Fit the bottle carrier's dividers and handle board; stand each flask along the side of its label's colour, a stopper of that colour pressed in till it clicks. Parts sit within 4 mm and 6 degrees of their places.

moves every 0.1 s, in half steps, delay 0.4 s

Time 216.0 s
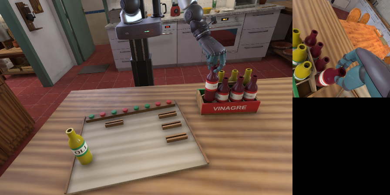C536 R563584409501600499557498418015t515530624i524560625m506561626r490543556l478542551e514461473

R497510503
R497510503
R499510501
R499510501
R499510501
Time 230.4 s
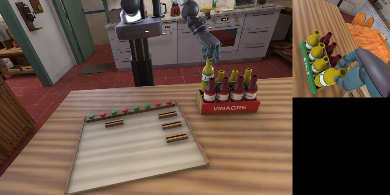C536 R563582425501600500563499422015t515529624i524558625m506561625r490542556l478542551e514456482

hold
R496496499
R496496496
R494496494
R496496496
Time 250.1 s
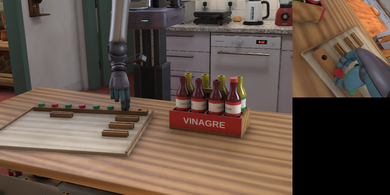C517 R475620631500600500508500400023t515527624i524566625m506564625r490540566l478539560e480482654

Rt501510498i499499499m500495498r500501499l501500499
R499498502t502520495i499495497m500490496r500500497l501500497
R499484502
R502464501t501516496i499493498r500500497e513466511
R512438496r500500497l501500497e519440522
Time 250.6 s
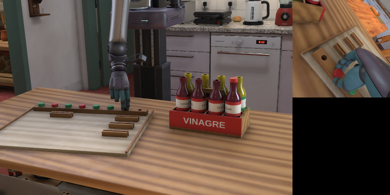C517 R475620631500600500509500400022t515526624i524562626m506564626r490540566l478539560e480482654

R528418489t501516495m499491497
R550406476500502500500i498492498r500500497
R570400467t501517495r500500497l500500498
R586402460500502500500l500500498
R596406455500502500500i499491497m500490496r499501498
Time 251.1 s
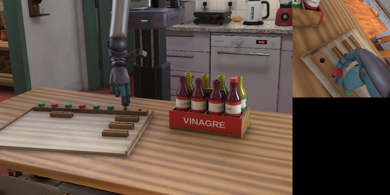C517 R476614631500600500509500400018t516529624i524563625m507562625r491540561l479539556e482477655

R600412450500502500500t501518495l500501499
R601416449500504500500t501518494r499501499l500501499
R602418445t501519494r500501499
R605422444498504499500l500501499
R606426442498504499500t501520494i498491497r500501499
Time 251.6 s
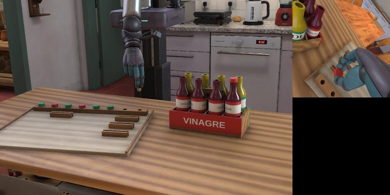C517 R492594623500600500507500400018t516529624i524563625m506562625r490540558l479539553e493458666

R606430440498504499500
R610436437498504499500t501521493m499489495r500501499l500501499
R613444434498504499500i499490497r500502499
R614458430
R618472427498504499500
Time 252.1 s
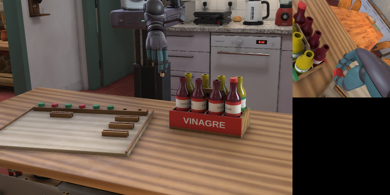C517 R513578610500600499504499400018t515529624i524563625m507562625r490541557l478541551e509448677

R616490426
R613504428498504499500
R599518437
R579526449
R551532466
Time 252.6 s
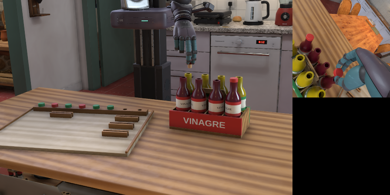C517 R537569595500600499501499400018t515529624i524562625m506562625r490543556l478542551e527451683

R530532484
R511522494
R502512501
R499502502
hold
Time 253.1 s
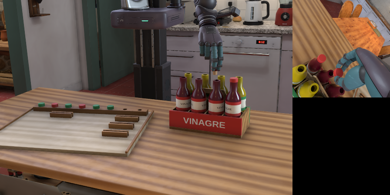C517 R555574583500600499500499400018t515529624i524562625m506562625r490543556l478542551e540466681

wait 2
R497500503
hold
R496502505
hold
R499502504
R499504502
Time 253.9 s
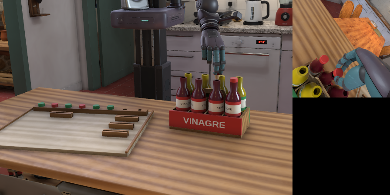C517 R556576583500600498500498400018t515529624i524562625m506562625r490543556l478542551e542469680

R499506502
R499508502
R499510504
R499512504
R499512504
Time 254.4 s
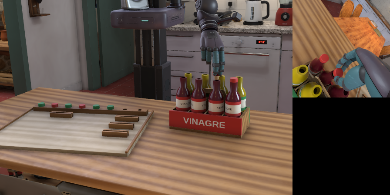C517 R555577583500600498500498400018t515529624i524562625m506562625r490543556l478542551e542469679

R499512504
R499510504t502521493i498490496m499488495
R499510504
R499510504
R498512506
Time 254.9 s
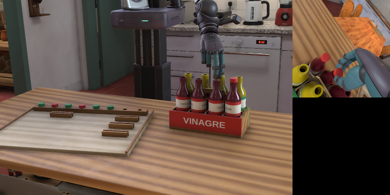C517 R556579583500600498500498400018t515529624i524562625m506562625r490543556l478542551e542471679

R498514506
R498518506
R497520507
R496524509
R496528509
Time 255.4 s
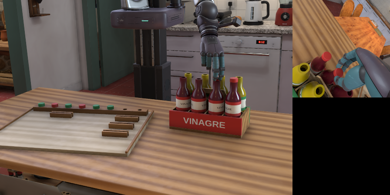C517 R556581583501600498500498400017t515529624i524562625m506562625r490543556l478542551e543472678

R496530509
R496530509
R500500500500500500500
R497498501502500501500
hold
